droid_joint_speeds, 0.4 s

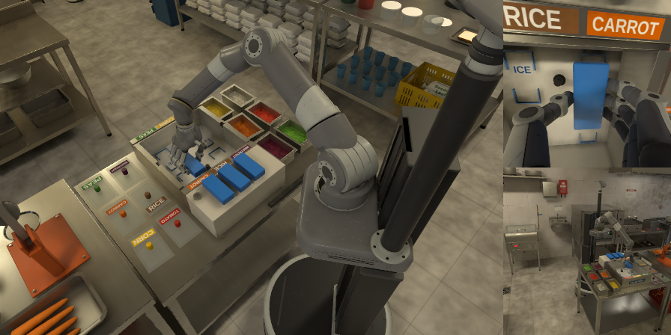R joints 48 61 33 85 -47 51 -73, 631 -248 911, 5 9 -99, 57 81 10, 50, tips 0 -34 175, 30 39 178, 0 39 178, -30 39 178. Torso joints 891. Base. Camera 144 606 1929, 18 -64 -75, -98 -21 -5

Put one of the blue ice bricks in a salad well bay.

[-0.09, 0.17, -0.03, -0.05, -0.09, -0.12, 0.17, 0.77, 0.000, 0.000, 0.000, 0.000, 0.000, 0.000, 0.000, 0.000, 0.000, 0.000, 0.000, 0.000, -0.002, 0.000, 0.000, 0.000]
